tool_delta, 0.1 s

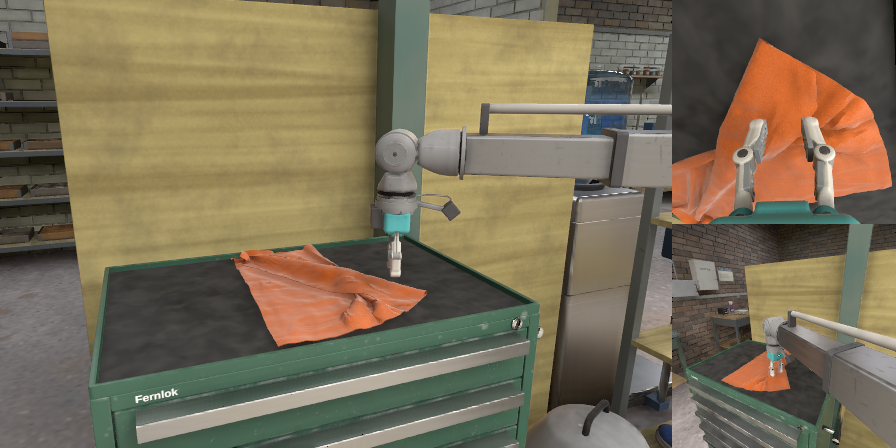R 99 285 814, 0 100 1, 0 1 -100, 29. Camera 1306, 0 25 97, 100 0 0

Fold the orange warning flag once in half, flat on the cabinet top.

R498499500500500483500
